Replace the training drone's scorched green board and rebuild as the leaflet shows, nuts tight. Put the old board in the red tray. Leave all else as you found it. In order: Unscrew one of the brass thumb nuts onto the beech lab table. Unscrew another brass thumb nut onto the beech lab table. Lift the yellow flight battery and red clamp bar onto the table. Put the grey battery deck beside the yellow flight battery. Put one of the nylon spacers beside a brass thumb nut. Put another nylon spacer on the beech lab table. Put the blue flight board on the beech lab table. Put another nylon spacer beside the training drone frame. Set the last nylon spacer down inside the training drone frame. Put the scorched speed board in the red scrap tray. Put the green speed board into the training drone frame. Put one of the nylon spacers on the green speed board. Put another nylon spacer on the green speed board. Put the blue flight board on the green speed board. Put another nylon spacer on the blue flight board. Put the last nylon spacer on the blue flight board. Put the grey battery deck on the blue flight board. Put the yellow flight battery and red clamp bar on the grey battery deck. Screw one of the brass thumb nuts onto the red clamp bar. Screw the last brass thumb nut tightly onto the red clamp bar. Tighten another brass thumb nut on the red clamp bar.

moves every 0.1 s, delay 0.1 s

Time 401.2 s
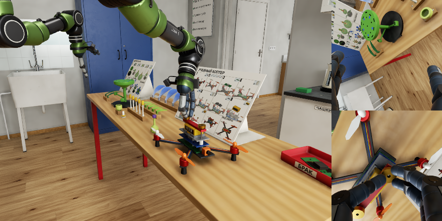C516 R519561445506599510546489588007t500490640i512515645m488515645e474466396 L403522551522570568478572434126t500575645i512426647m488426647e369490445

R500509501501542500500
R500509500
hold
hold
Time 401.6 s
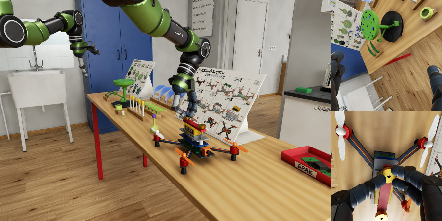C516 R518561445509599506581489557007t500490640i512515645m488515645e475466395 L403523551522570568478572434126t500575645i512426647m488426647e369490445

hold
hold
R501509500501512500500
R501509500500524500500
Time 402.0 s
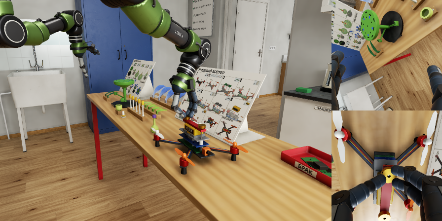C516 R518561445510599506583489555007t500491640i512515645m488515645e475466394 L403523551522570568478572434126t500575645i512426647m488426647e369490445

R501509501500539501500
R501509501500548502500
R502509501500555503500
R502509500500555504500
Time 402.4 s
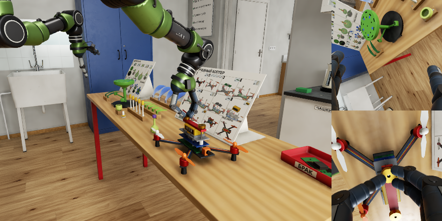C516 R518561445510599502597490522007t500490640i512515645m488515645e476468392 L403523551522570568478572434126t500575645i512426647m488426647e369490445

R502509500500542503500
R501509499500526502500
hold
hold
